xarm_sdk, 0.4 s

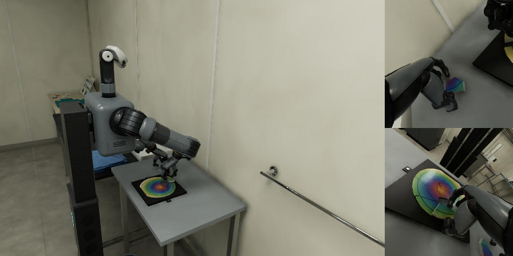R 377 24 32, 0 -1 -100, -100 10 0, 14, tips 16 25 109, 26 65 109, 6 44 64, -14 42 57. L 418 208 18, 0 0 -100, -97 26 0, 24, tips 17 -18 108, 26 -74 109, 6 -43 74, -13 -40 67. Base. Camera -241 -1179 854, 51 79 -34, 85 -53 4
right.set_servo_cartesian([376.9, 24.4, 32.0, 180.0, -0.4, -95.6])
right.set_gripper_position(122)
right.move_thumb(16.0, 24.5, 108.8)
right.move_index(25.6, 65.2, 109.4)
right.move_middle(5.6, 44.4, 63.7)
right.move_ring(-13.5, 42.4, 57.2)
left.set_servo_cartesian([418.2, 207.9, 18.1, -179.7, 0.1, -104.9])
left.set_gripper_position(216)
left.move_thumb(17.4, -17.7, 107.9)
left.move_index(26.4, -73.9, 109.2)
left.move_middle(5.6, -43.3, 74.5)
left.move_ring(-13.1, -40.3, 66.8)
base.move(0.0, 0.0, 0.0)

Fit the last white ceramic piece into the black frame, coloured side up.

right.set_servo_cartesian([375.0, 26.9, 30.1, 180.5, -0.4, -94.5])
right.set_gripper_position(0)
right.move_thumb(20.3, 42.5, 100.5)
right.move_index(24.6, 47.4, 99.4)
right.move_middle(5.6, 44.8, 64.2)
right.move_ring(-13.5, 42.5, 57.1)
left.set_servo_cartesian([418.5, 208.1, 10.5, -179.8, 0.1, -105.4])
left.set_gripper_position(215)
left.move_thumb(17.5, -17.8, 107.9)
left.move_index(26.1, -74.5, 109.2)
left.move_middle(5.6, -43.6, 73.8)
left.move_ring(-13.2, -40.3, 66.9)
